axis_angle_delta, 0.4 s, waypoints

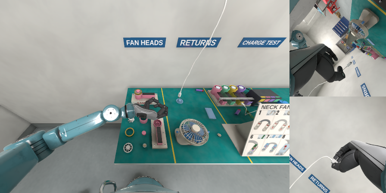R 474 -242 799, 63 11 -77, 75 13 64, 11, tips 14 32 124, 21 59 125, 4 59 125. L 431 -81 262, 72 -69 3, 69 72 2, 13, tips 17 -27 107, 17 -67 108, 7 -43 74. Base. Head 0 46. Camera 136 0 602, 70 0 -72, 0 -100 0

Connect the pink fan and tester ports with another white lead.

right position: 0.0 0.0 0.0; gripper: 0.0; thumb: 0.2 2.1 -0.8; index: -0.1 -1.2 -0.5; middle: 0.0 -1.0 -0.5
left position: 3.9 -5.9 -0.9; rotation: -0.45 0.37 -0.82 2.9; gripper: 1.3; thumb: 0.0 0.0 0.0; index: -0.1 0.0 0.0; middle: 0.0 0.0 0.0
